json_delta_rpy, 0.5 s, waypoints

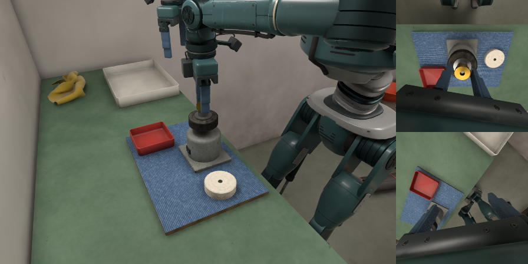R 427 -276 246, -1 0 -100, -70 -72 1, 110. L 454 -34 175, 0 0 -100, 22 97 0, 41. Base. Camera 703 500 489, -33 -76 -56, -91 42 -3

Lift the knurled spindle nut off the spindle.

{"right": {"position": {"x": -0.1, "y": 0.0, "z": -0.1}}, "left": {"position": {"x": -0.2, "y": 0.1, "z": -1.4}, "rotation": {"roll": -0.2, "pitch": -0.2, "yaw": -63.8}}, "base": {"forward": 0.0, "left": -0.2, "turn_left": 0.0}}
